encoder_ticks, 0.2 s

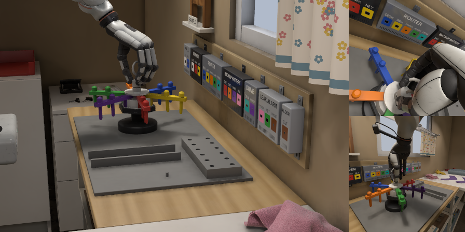R joints -11 -6 122 -46 43 48, 572 39 177, 0 1 -100, 90 -43 0, 20, tips 21 44 176, 30 84 178, 6 87 177, -17 81 173, -39 84 155. Torso joints 443. Base. Camera 243 -1760 583, 23 93 -28, 97 -24 0
1925,1985,3440,1523,2539,2599,20,21,44,176,30,84,178,6,87,177,-17,81,173,-39,84,155,443,0,0,2048

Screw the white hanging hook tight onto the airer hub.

1871,2035,3391,1391,2715,2812,6,23,59,172,29,77,175,6,82,176,-17,81,173,-39,84,155,443,0,0,2048
